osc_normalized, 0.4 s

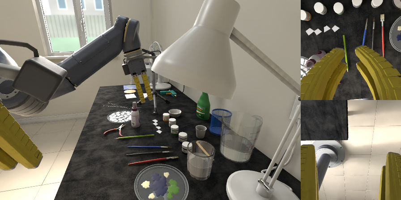R 666 0 238, 0 0 -100, 44 -90 0, 110. L 634 485 194, 20 13 -97, 50 -87 -2, 17. Camera 862 -28 393, -36 87 -35, 93 37 -2

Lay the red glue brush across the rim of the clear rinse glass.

[0.000, 0.000, 0.000, 0.000, 0.000, 0.000, -1.00, 0.417, -0.207, -0.324, 0.069, -0.121, 0.030, 0.70]
